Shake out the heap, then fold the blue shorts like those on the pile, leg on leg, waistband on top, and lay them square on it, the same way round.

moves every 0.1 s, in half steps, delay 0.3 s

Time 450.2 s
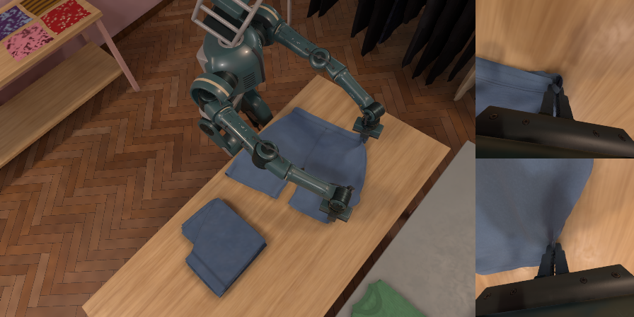C560 R549830360499600500587501451004e487759397 L595830448500600500587500451006e548759505

R498508499
hold
hold
hold
R498506499
hold
hold
R498508499
hold
hold
hold
R498506499
hold
R498508499
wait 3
R498506499
hold
hold
R498508499
hold
hold
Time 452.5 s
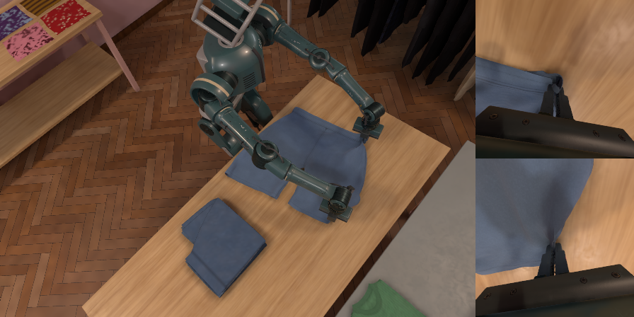C560 R549830360499600500587501451004e487759397 L595830448500600500587500451006e548759504

hold
hold
R498506499
hold
hold
R498508499
hold
hold
hold
hold
R498506499
L500508500
hold
R498508499 L500506500
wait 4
R498506499
hold
hold
R498508499
hold
hold
hold
R498498499 L499502502
R496488500500498500500 L496494507
R491474499 L491484513498500499500
R488458500499500497500 L488474519
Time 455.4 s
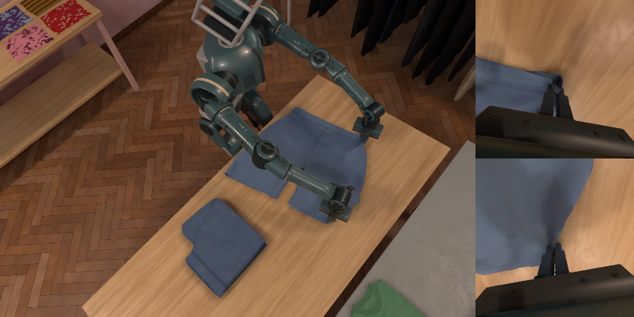C560 R549830360499600500587501451004e487759397 L595830448500600500587500451006e548759504

R487448501 L484468521498500499500
R483448504499500497500 L481466521498500496500
R481448504498500496500 L480466523
R480448506498500496500 L480468523498500499500
R480452506499500494500 L481472521497500498500
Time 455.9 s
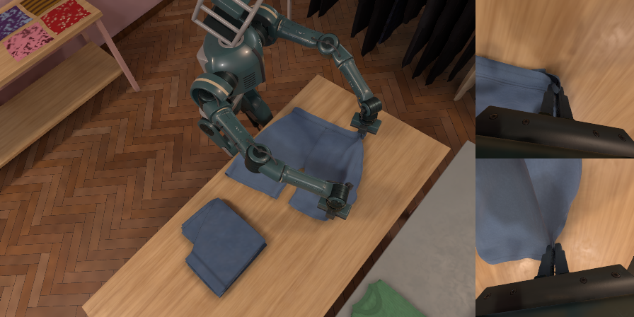C560 R547821360500600499587500451004e480753391 L592825452501600499587499451006e557748515

R477454506499500494500 L483474520498500496500
R474454507497502493500 L483474520497500493500
R473454509496502495500 L483474520497500493500
R471454512496500495500 L481476519499500494500
R468456513496500495500 L481478519499502494500
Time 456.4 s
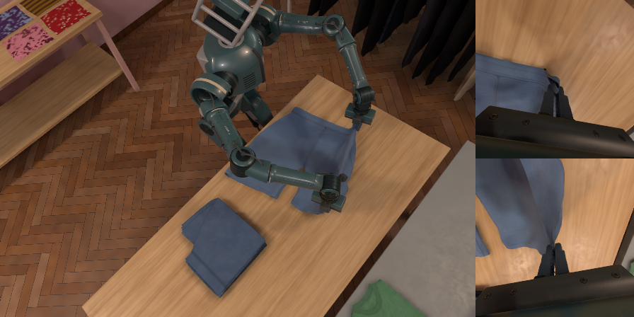C560 R541808362505600498587495452004e467745384 L587816457505600496587494451006e562736526

R465458513495502492500 L479478518497502493500
R464458515495502492500 L481478519497500493500
R462460518496502495500 L479480518499500494500e494464517
R461462520496502495500 L479484518500500493500
R462466518496502495500 L481486514499500494500
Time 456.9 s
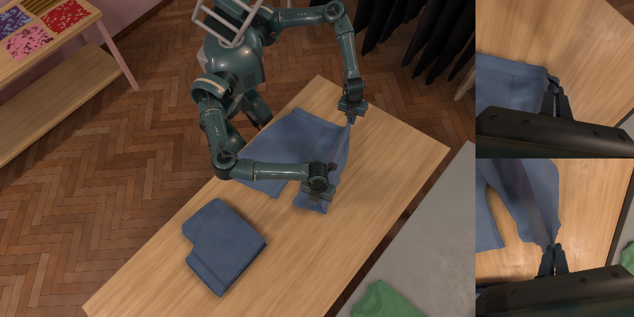C560 R533795366511599494586487451004e453740380 L581809461511599492586487450006e563726534

R466472516496500495500 L485488512499500494500
R475478513 L489492510
R481486507498502499500 L493496507499500497500
R490492501
hold
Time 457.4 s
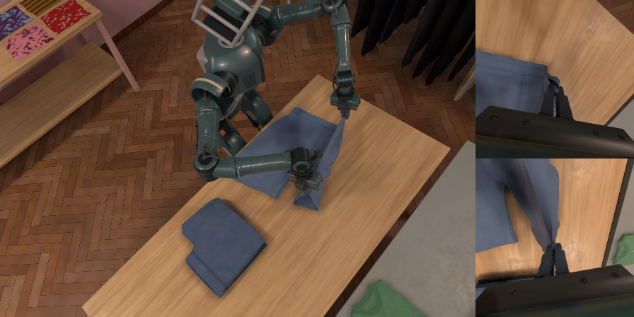C560 R523786372517598491585481451004e439738379 L575804465516598489585480451006e561718538

L503502502503500499500
hold
hold
hold
hold
hold
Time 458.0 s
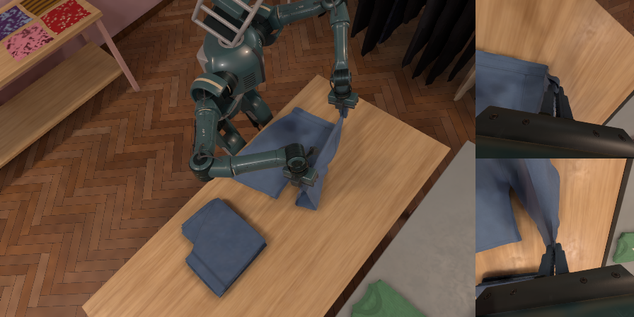C560 R521784374517598490585480451004e437738379 L574804465517598488584479451006e561717539

R495496504497500498500 L501498503502500497500
R490494512496500495500 L497494505500500496500
R487492516496500495500 L495492504500500496500
R490492515498500496500 L496494502500500496500
R495496508 L497498501
hold
L500500500
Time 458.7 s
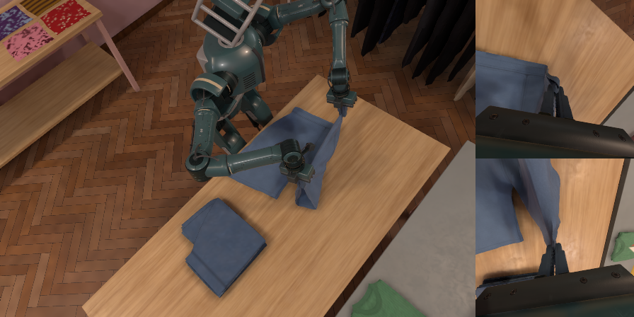C560 R519782377520597488584476451004e434738379 L573802466520597488584477451006e561715540

hold
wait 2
B495500500
B483501500
B468502500
B456502500
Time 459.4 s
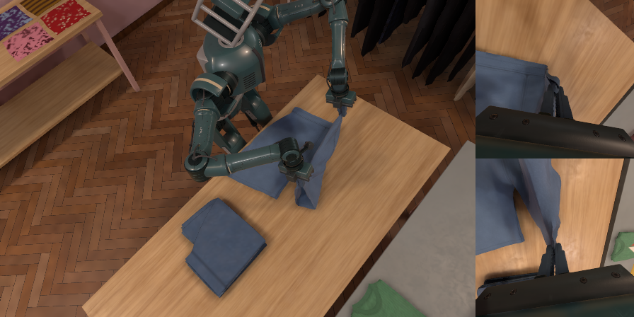C560 R518782378520597488584476451004e433738379 L572802466521597488584476451006e560714539

R496496502 B448502500
B447503500
B451503500
B461502500
B474501500
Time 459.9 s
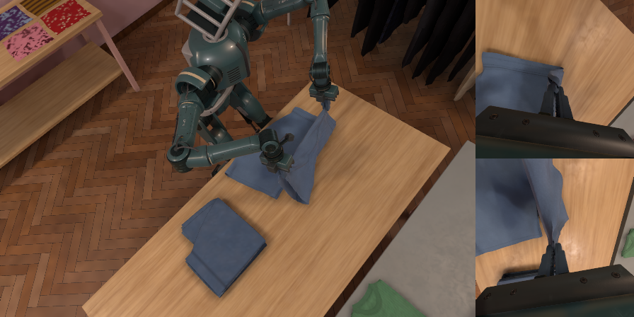C560 R500782389520597488584476451004e417738388 L554802477521597488584476451006e544714549

hold
hold
hold
hold
hold
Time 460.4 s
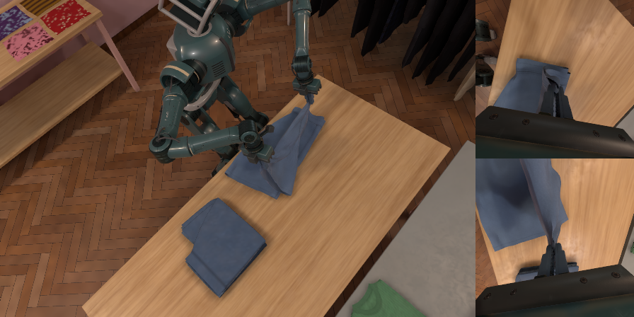C560 R486782397521597488584476451004e401738398 L540802485521597488584476451006e528714559

hold
hold
hold
hold
hold
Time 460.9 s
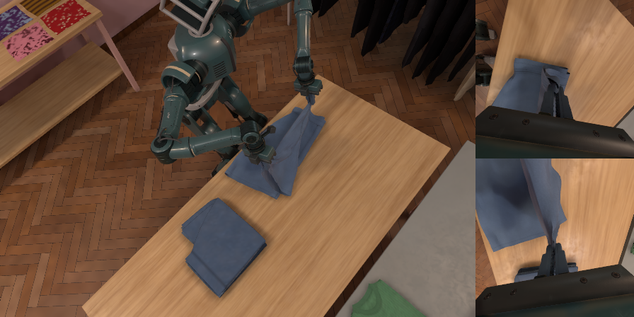C560 R487782397520597488584476451004e402738398 L541802485521597488584476451006e529714558

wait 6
R494504506 L497502501498500499500
R488508511499500497500 L495504504498500496500
R480514516499500494500 L493506507498500496500
R474518519500502493500 L491506506497500493500e505504508
R467524522499502490500 L488510507495500492500e505506510
R465528525499502490500 L486514507494502491500e503504509
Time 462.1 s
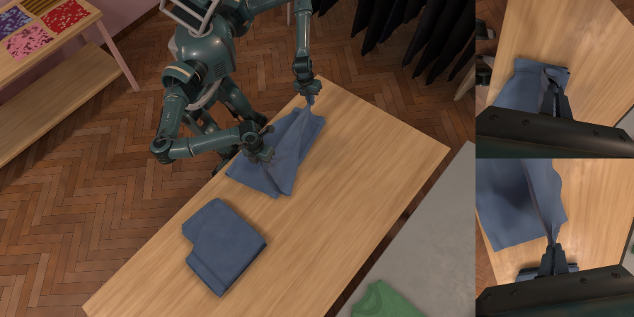C560 R486783398521597487584475451004e400739398 L541803485522597487583475451006e529714558

R465530525499500490500 L485514509494502491500e505508508
R465530525499500490500 L486514510495500492500e506510509
R466532523499502490500 L486514510495500492500e506512506
R467534522498502492500 L486514507494500491500e507512504
R468534520498500492500 L486516507494500491500e508516503
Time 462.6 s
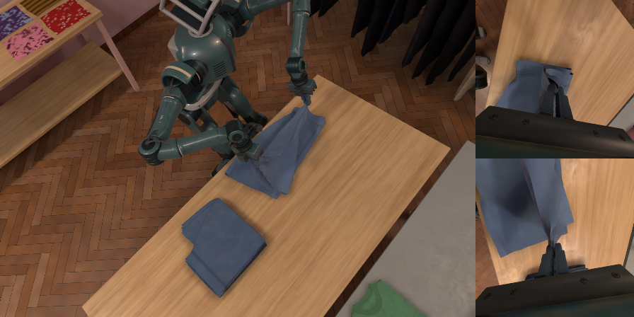C560 R477790404529595486581468451004e387743399 L537806487529594483581466451006e530715561

R470534521499500490500 L487518509494502491500e508518503
R469536518499502490500 L486518510497502491500e508522503
R470536517499502490500 L486518510497500491500e509524501
R470538517499500490500 L486518507494500491500
R472540518499500490500 L486520507493500493500
